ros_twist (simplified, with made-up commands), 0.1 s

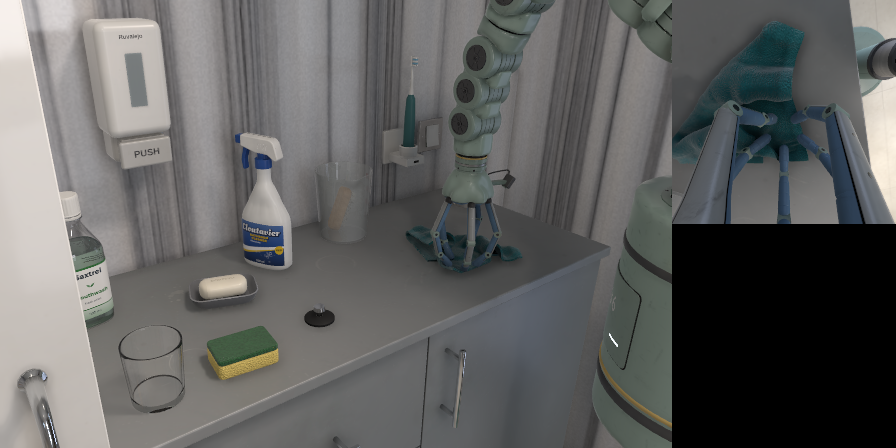R 365 -297 15, 0 -1 -100, 38 92 -1, 42, tips 0 -27 191, 26 -8 191, 16 22 191, -16 22 191, -26 -8 191. Camera 354 778 535, 23 -89 -39, -97 -25 0

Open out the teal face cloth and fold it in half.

twist: {linear: {x: -0.024, y: -0.009, z: -0.002}, angular: {x: 0.08, y: 0.01, z: -0.69}}
gripper: {position: 0.042}
thumb: {thumb_x: 0.000, thumb_y: 0.000, thumb_z: 0.000}
index: {index_x: 0.000, index_y: 0.000, index_z: 0.000}
middle: {middle_x: 0.000, middle_y: 0.000, middle_z: 0.000}
ring: {ring_x: 0.000, ring_y: 0.000, ring_z: 0.000}
little: {little_x: -0.011, little_y: 0.003, little_z: -0.004}
